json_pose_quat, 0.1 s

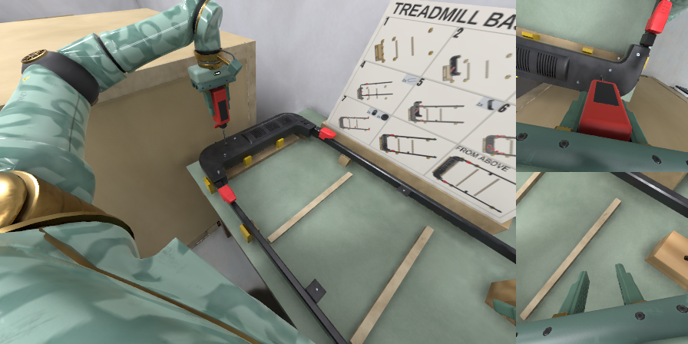R 405 -354 153, 43 25 -87, 51 -86 1, 40. L 498 402 273, 1 1 -100, -95 32 -1, 42. Base. Head 32 50. Camera 146 41 551, 54 34 -77, 53 -85 0
{"right": {"position": [0.405, -0.354, 0.153], "rotation": [0.064, -0.933, -0.254, -0.248], "gripper": 0.040}, "left": {"position": [0.498, 0.402, 0.273], "rotation": [0.009, -0.581, 0.814, 0.000], "gripper": 0.042}, "base": [0.000, 0.000, 0.000], "head": [0.560, 0.873]}

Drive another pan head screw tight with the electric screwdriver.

{"left": {"position": [0.477, 0.395, 0.265], "rotation": [0.004, -0.552, 0.834, 0.000], "gripper": 0.032}, "head": [0.558, 0.873]}
